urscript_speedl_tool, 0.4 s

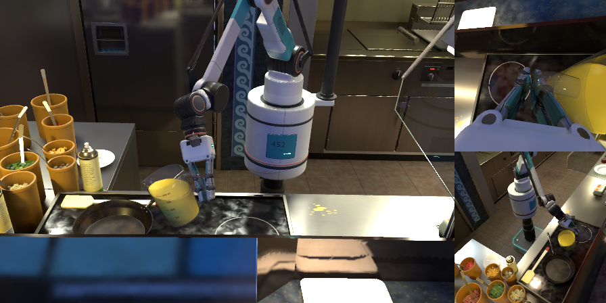R -41 707 983, 21 79 -57, -95 31 9, 10. Camera 862, 1 50 87, 100 -3 0

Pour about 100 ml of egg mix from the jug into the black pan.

speedl(in_tool([0.038, 0.083, -0.016, 0.30, -0.07, -0.02]), a=5)
rq_move(254)
